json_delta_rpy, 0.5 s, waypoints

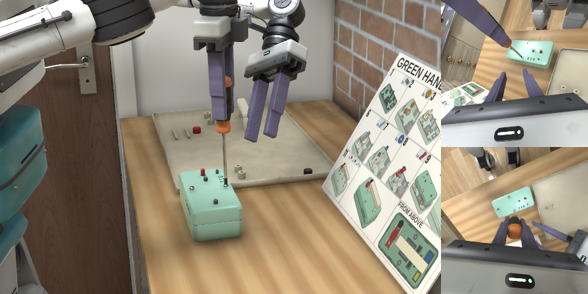R 452 101 209, 1 0 -100, 26 96 1, 29. L 516 156 146, -20 -62 -75, -62 68 -40, 46. Base. Camera 529 -1031 574, -7 93 -36, 100 6 -3

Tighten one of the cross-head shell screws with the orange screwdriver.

{"right": {"position": {"x": 0.0, "y": 0.1, "z": -5.1}, "rotation": {"roll": 0.0, "pitch": 0.1, "yaw": -65.0}, "grip": 0.01}, "left": {"position": {"x": 0.8, "y": 0.2, "z": -0.7}, "rotation": {"roll": 0.0, "pitch": 0.1, "yaw": 0.0}}}
